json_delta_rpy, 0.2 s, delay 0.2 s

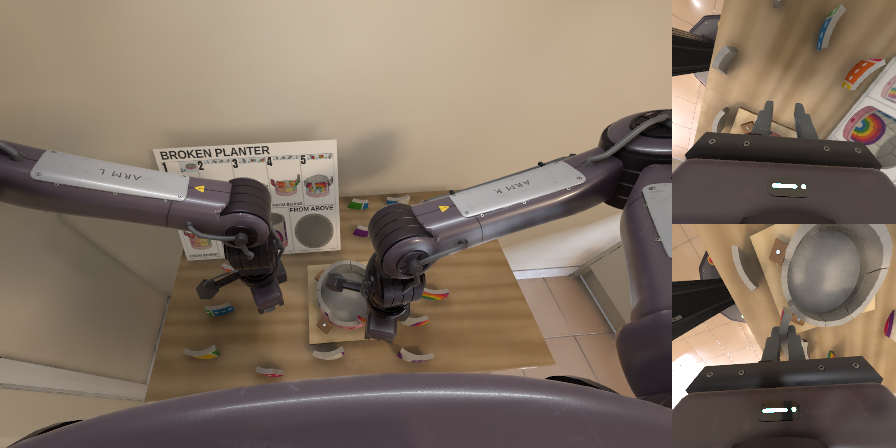R 285 -97 116, 1 2 -100, 97 -25 0, 10. L 350 123 113, -3 9 -100, 93 37 0, 30. Base. Camera 127 -6 702, 57 -4 -82, -8 -100 0

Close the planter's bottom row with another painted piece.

{"right": {"position": {"x": 4.1, "y": 16.4, "z": -17.7}, "rotation": {"roll": -0.7, "pitch": -0.2, "yaw": -0.1}, "grip": 0.00}, "left": {"position": {"x": 5.0, "y": 44.5, "z": -17.5}, "rotation": {"roll": 1.0, "pitch": 0.5, "yaw": -3.3}}}
